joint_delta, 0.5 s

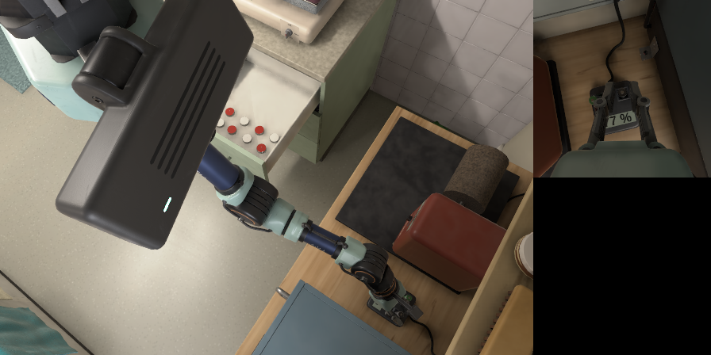R joints -28 21 63 -16 -48 -155, 551 236 252, 62 10 -78, 16 -99 0, 24. Torso joints 483. Base. Camera 422 10 1337, -34 14 -93, 57 82 -8

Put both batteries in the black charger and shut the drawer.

R501491563512447480500
